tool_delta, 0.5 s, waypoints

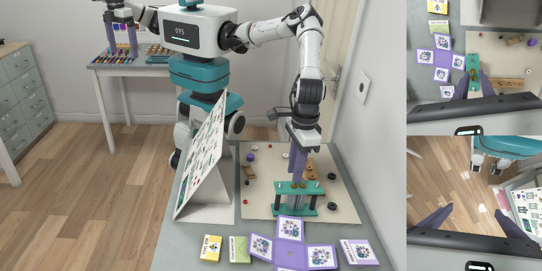R -329 373 1200, 0 100 0, 76 0 -65, 128. L 249 580 676, 0 100 0, -9 0 100, 29. Base. Camera 1539, -2 55 84, 100 3 0

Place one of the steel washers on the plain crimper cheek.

R500500500 L518541492499500415497 B500500500
